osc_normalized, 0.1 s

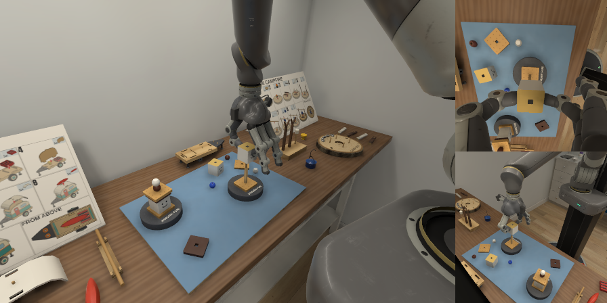R 554 0 959, 0 0 -100, -96 -28 0, 38, tips 0 -33 157, 30 94 177, 0 29 160, -30 94 176. Base. Camera 48 324 1297, 78 -39 -49, -45 -89 0

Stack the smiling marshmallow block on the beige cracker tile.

[0.007, -0.002, -0.010, 0.000, 0.000, 0.000, 0.69, 0.000, 0.000, 0.000, 0.000, 0.000, 0.000, 0.000, 0.000, 0.000, 0.000, 0.000, 0.000, 0.000, 0.000, 0.000]
